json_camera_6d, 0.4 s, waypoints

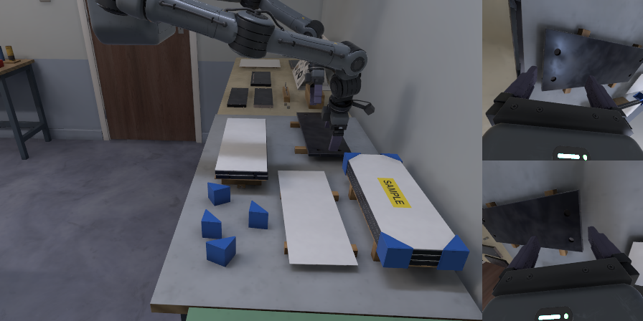R 297 -81 1164, 1 65 76, -3 76 -65, 94. L 310 -246 1478, -2 100 10, -3 9 -100, 94. Base. Camera 554, 0 -89 -46
{"right": {"position": [0.297, -0.081, 1.164], "rotation": [0.999, 0.021, -0.028, -0.034, 0.762, -0.646], "gripper": 0.094}, "left": {"position": [0.310, -0.246, 1.478], "rotation": [0.999, 0.019, -0.031, -0.032, 0.094, -0.995], "gripper": 0.094}, "base": [0.000, 0.000, 0.000]}

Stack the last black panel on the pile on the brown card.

{"right": {"position": [0.296, -0.061, 1.194], "rotation": [0.999, 0.021, -0.029, -0.035, 0.762, -0.647], "gripper": 0.094}, "left": {"position": [0.309, -0.211, 1.479], "rotation": [0.999, 0.019, -0.031, -0.033, 0.095, -0.995], "gripper": 0.094}, "base": [0.000, 0.000, 0.000]}
